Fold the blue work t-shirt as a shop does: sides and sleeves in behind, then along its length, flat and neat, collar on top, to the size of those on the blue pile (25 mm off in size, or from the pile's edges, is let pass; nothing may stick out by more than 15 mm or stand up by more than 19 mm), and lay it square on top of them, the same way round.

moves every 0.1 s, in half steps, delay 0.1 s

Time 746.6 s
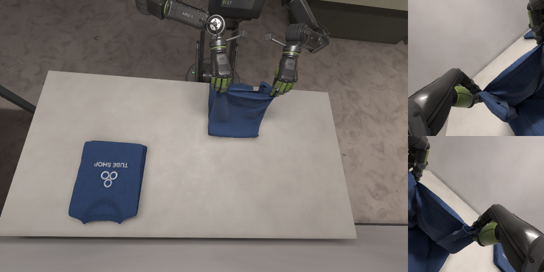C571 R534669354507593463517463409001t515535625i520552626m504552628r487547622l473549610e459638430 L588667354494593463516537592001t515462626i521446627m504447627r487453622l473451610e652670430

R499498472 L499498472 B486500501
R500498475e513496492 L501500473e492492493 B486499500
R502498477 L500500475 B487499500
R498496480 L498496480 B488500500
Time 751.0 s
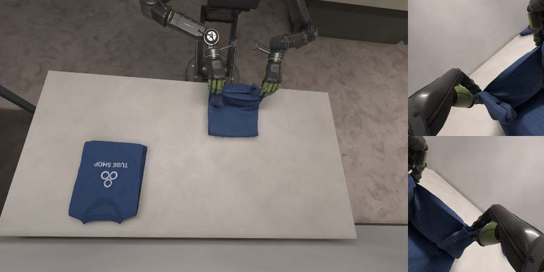C571 R534696368509588453516452413001t515536625i520552626m504552628r487547622l473549610e457658445 L588695369492588453515548587001t515462626i521446627m504446627r487453622l473451610e656688457

R500510513 L499510515
hold
hold
hold
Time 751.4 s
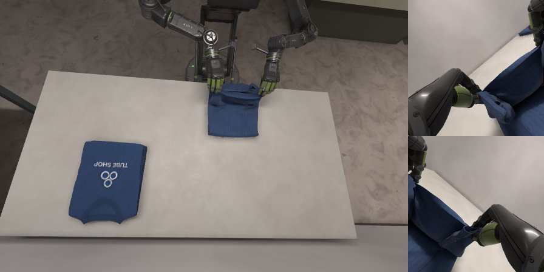C571 R534699370509587452516451414001t515536625i520552626m504552628r487547622l473549610e457658445 L588697371492588453515548587001t515462626i521446627m504446627r487453622l473451610e657689457

hold
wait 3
R499504508 L500502506497498501500
R500508513498498499500 L500508513496494501500
R498512516 L500514517498490499500
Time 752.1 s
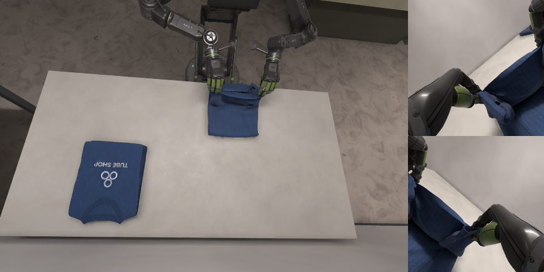C571 R534700371509587452516451414001t515536625i520552626m504552628r487547622l473549610e456659446 L588698372493587451513549586001t515462626i521446627m504446627r487453622l473451610e657690458

R498514518498498499500 L498514518498490499500
R499516521496498499500 L497516520498490499500
R499518521496496499500 L499518521496488501500
R499520521496496501500 L499520521496488501500
